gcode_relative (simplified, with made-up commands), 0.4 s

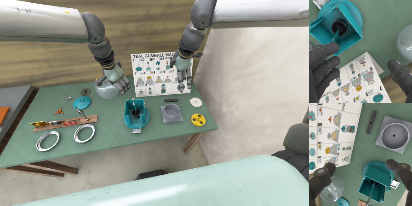R 590 -207 336, 34 2 -94, -91 -25 -34, 78, tips 0 -49 145, 23 102 129, 0 47 147, -23 102 129. L 592 98 289, 14 -4 -99, 71 71 7, 74, tips 0 52 145, 23 -40 147, 0 -39 147, -23 -41 147. Base. Camera 126 -13 726, 59 -10 -80, -17 -99 0

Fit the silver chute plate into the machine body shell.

T1 G91 G1 X0.0 Y0.0 Z0.0 A0.0 B0.0 C0.0 S78.5
T2 G91 G1 X17.2 Y16.3 Z10.7 A1.6 B0.3 C-10.3 S43.9
T2 M100 (thumb) 0.0 -10.4 0.1
T2 M100 (index) 0.0 10.3 0.0
T2 M100 (middle) 0.0 10.4 0.1
T2 M100 (ring) 0.0 10.3 0.1
